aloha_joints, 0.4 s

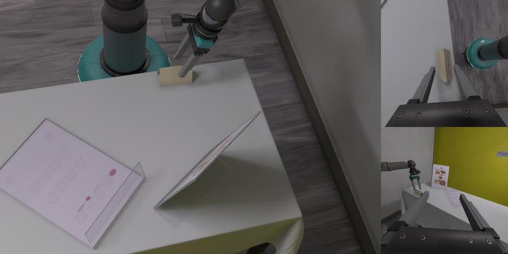R joints 10 35 12 119 -67 73 -49, 368 -115 271, 27 96 -7, 96 -27 6, 80. L joints -39 55 44 124 -100 88 -37, 258 364 65, 23 -25 -94, -72 -70 1, 48. Torso joints 275. Camera 1038 741 1196, -48 -19 -86, -52 85 10
[-0.685, 0.957, 0.774, 2.166, -1.750, 1.543, -0.644, 0.60, 0.173, 0.616, 0.215, 2.084, -1.177, 1.282, -0.856, 1.00, 0.275]

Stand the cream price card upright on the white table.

[-0.670, 0.950, 0.670, 2.129, -1.806, 1.464, -0.664, 0.53, 0.173, 0.616, 0.215, 2.083, -1.177, 1.282, -0.857, 1.00, 0.275]
